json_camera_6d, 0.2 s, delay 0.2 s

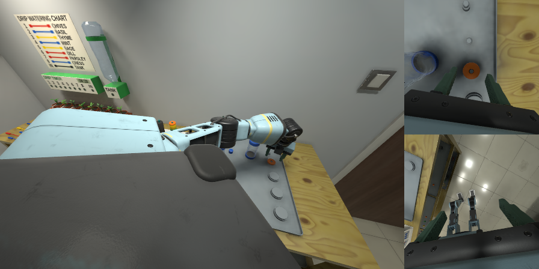R 293 289 57, 0 77 64, 41 58 -71, 110. L 384 116 720, 8 67 74, 86 33 -40, 59. Base. Head 66 39. Camera 608, 0 -77 -63
{"right": {"position": [0.293, 0.289, 0.057], "rotation": [0.913, -0.261, 0.312, 0.407, 0.580, -0.706], "gripper": 0.110}, "left": {"position": [0.384, 0.116, 0.720], "rotation": [0.510, -0.667, 0.544, 0.856, 0.332, -0.395], "gripper": 0.059}, "base": [0.000, 0.000, 0.000], "head": [1.151, 0.686]}

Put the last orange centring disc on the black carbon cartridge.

{"right": {"position": [0.293, 0.289, 0.057], "rotation": [0.913, -0.261, 0.312, 0.407, 0.580, -0.706], "gripper": 0.110}, "left": {"position": [0.384, 0.137, 0.738], "rotation": [0.509, -0.667, 0.544, 0.857, 0.331, -0.395], "gripper": 0.059}, "base": [0.000, 0.000, 0.000], "head": [1.151, 0.686]}
